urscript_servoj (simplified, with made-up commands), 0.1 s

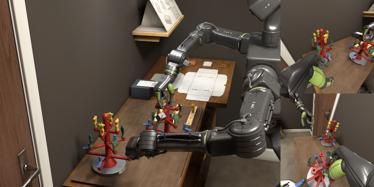R joints 92 36 -100 112 82 -40 42, 416 21 191, -24 24 -94, 71 71 0, 11, tips 15 29 124, 15 64 125, 7 45 63, -10 42 56, -22 41 51. L joints 43 87 -58 97 136 -48 -21, 414 352 165, -19 -58 -79, -95 31 0, 23, tips 15 -20 125, 15 -73 125, 7 -43 74, -10 -41 66, -22 -39 60. Torso joints 447. Base. Camera 82 1457 926, 27 -87 -42, -96 -29 -3
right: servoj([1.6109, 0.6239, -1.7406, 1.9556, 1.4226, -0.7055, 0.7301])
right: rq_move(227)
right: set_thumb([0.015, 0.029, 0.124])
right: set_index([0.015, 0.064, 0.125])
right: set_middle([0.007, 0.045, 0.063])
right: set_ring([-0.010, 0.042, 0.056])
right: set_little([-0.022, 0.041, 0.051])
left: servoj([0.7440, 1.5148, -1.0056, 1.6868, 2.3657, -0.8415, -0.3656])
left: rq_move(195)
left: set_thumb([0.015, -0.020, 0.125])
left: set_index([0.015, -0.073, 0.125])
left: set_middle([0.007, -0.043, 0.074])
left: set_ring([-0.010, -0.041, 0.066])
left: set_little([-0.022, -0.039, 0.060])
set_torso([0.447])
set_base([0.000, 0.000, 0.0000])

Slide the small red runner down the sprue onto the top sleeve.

right: servoj([1.6115, 0.6230, -1.7391, 1.9532, 1.4262, -0.7069, 0.7271])
right: rq_move(255)
right: set_thumb([0.015, 0.033, 0.123])
right: set_index([0.015, 0.060, 0.124])
right: set_ring([-0.011, 0.043, 0.055])
right: set_little([-0.021, 0.041, 0.052])
left: rq_move(194)
left: set_thumb([0.015, -0.021, 0.125])
left: set_index([0.016, -0.073, 0.125])
left: set_middle([0.006, -0.044, 0.074])
left: set_little([-0.021, -0.039, 0.059])
set_base([0.000, 0.000, 0.0001])
